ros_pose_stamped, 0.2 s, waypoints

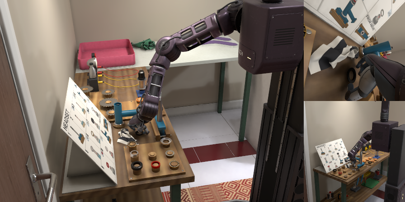R 478 -226 807, -26 -23 -94, 69 -72 -1, 30, tips 13 10 91, 13 69 91, 5 36 62, -8 33 56, -18 33 50. Base. Camera 611 913 1557, -15 -88 -46, -98 19 -4
pose: {position: {x: 0.4782, y: -0.2265, z: 0.8066}, orientation: {x: 0.913, y: 0.369, z: -0.165, w: 0.060}}
gripper: {position: 0.0300}
thumb: {thumb_x: 0.0125, thumb_y: 0.0099, thumb_z: 0.0907}
index: {index_x: 0.0130, index_y: 0.0687, index_z: 0.0910}
middle: {middle_x: 0.0054, middle_y: 0.0364, middle_z: 0.0624}
ring: {ring_x: -0.0080, ring_y: 0.0334, ring_z: 0.0556}
little: {little_x: -0.0178, little_y: 0.0327, little_z: 0.0503}
base: {forward: 0.0000, left: 0.0000, turn_left: 0.000}

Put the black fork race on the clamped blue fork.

pose: {position: {x: 0.4781, y: -0.2265, z: 0.7987}, orientation: {x: 0.913, y: 0.370, z: -0.164, w: 0.061}}
gripper: {position: 0.0304}
thumb: {thumb_x: 0.0127, thumb_y: 0.0095, thumb_z: 0.0906}
index: {index_x: 0.0129, index_y: 0.0688, index_z: 0.0910}
middle: {middle_x: 0.0054, middle_y: 0.0366, middle_z: 0.0621}
ring: {ring_x: -0.0081, ring_y: 0.0334, ring_z: 0.0551}
little: {little_x: -0.0175, little_y: 0.0328, little_z: 0.0498}
base: {forward: 0.0004, left: 0.0003, turn_left: 0.000}
